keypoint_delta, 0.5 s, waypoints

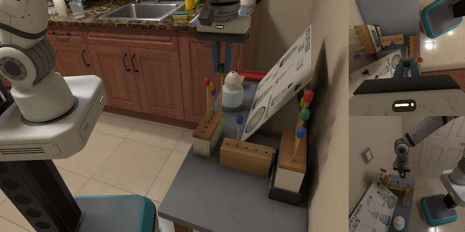R 93 273 557, 0 100 1, -90 0 43, 16. Base. Camera 1342, -6 59 80, 100 9 0

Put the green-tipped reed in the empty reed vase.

R461510519488500506516500492 B500500500
